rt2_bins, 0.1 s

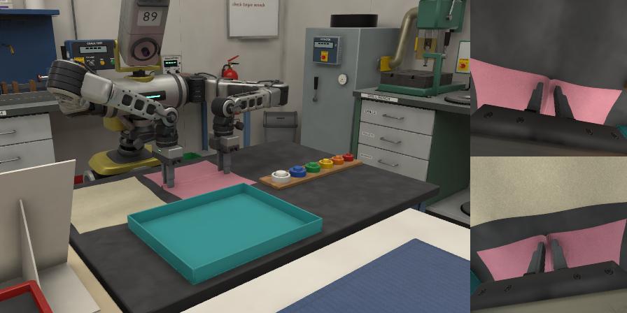R 316 -55 13, 0 -1 -100, -100 0 0, 15. L 317 152 13, 0 0 -100, 100 0 0, 22. Base. Camera 1395 -621 473, -76 58 -30, 61 80 0

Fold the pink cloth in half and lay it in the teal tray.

0 128 128 128 128 128 128 235 128 128 128 128 128 128 222 128 128 128
